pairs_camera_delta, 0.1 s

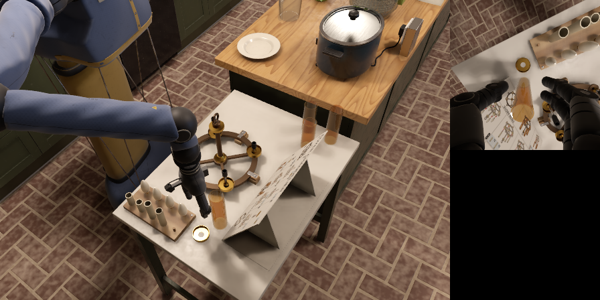R -85 167 1270, 8 64 76, -45 -66 60, 64, tips 0 -44 177, 15 42 178, -15 43 178. Base. Camera 1255, -7 -64 -77

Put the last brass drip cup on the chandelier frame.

position x=-4 y=+49 z=+32 rotation rx=+0.9 ry=+9.8 rz=+11.9 grip=+1 thumb thumb_x=+0 thumb_y=+0 thumb_z=+0 index index_x=+0 index_y=+0 index_z=+0 middle middle_x=+0 middle_y=+1 middle_z=+0 | base forward=+0 left=+0 turn_left=+0.0
